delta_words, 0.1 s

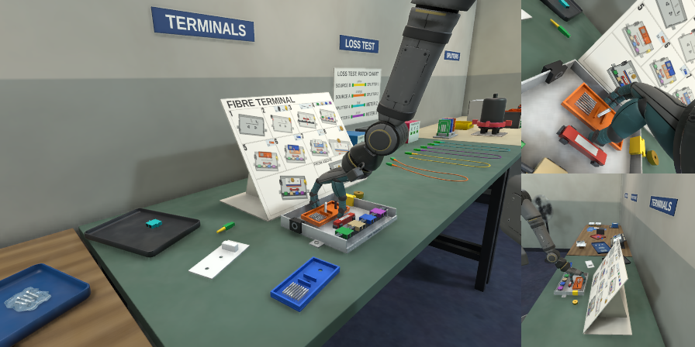R 142 270 635, -7 100 5, -65 -8 76, 54, tips 12 4 104, 20 72 106, 5 70 106. Base. Camera 292, -1 27 96, 100 5 0

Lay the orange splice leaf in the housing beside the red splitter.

R left 1 up 6 tipaway 0 open 3i500502500m499505500 B500500500
